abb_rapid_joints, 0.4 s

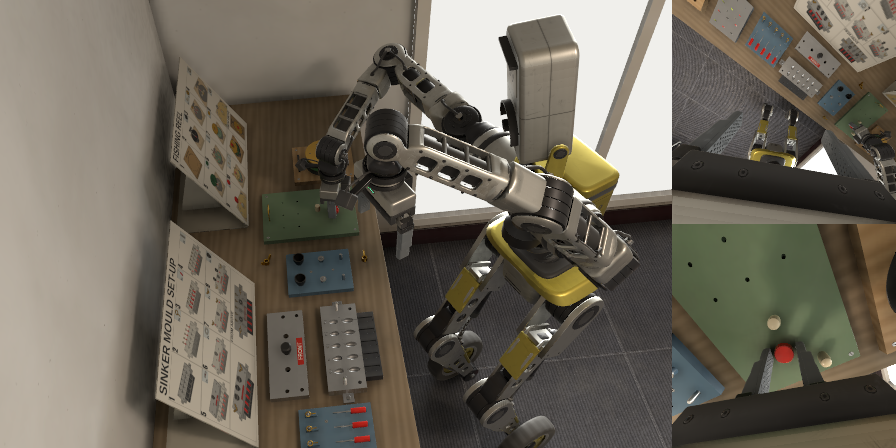R joints 67 94 -86 121 -99 73 -112, 302 -406 849, 0 0 -100, -64 -77 0, 33. L joints 143 -5 -125 34 -30 116 -144, 446 40 1303, 0 0 -100, 0 -100 0, 110. Torso joints 388. Base. Camera 861 649 2166, -31 -58 -76, -86 50 -3
T_ROB_R: MoveAbsJ [67.1,93.8,-85.7,121.2,-98.8,73.4,-111.7], vmax, fine, tool0;
T_ROB_R: g_MoveTo 32.5;
T_ROB_L: MoveAbsJ [143.2,-4.9,-125.4,34.2,-29.8,115.6,-144.1], vmax, fine, tool0;
T_ROB_L: g_MoveTo 110.0;
Set_torso [387.9];
Set_base [0.0,0.0,0.0];

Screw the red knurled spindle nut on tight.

T_ROB_R: MoveAbsJ [67.6,94.4,-84.7,121.7,-97.9,74.6,-111.6], vmax, fine, tool0;
T_ROB_R: g_MoveTo 0.2;
T_ROB_L: MoveAbsJ [143.3,-4.9,-125.4,34.4,-29.8,115.5,-144.1], vmax, fine, tool0;
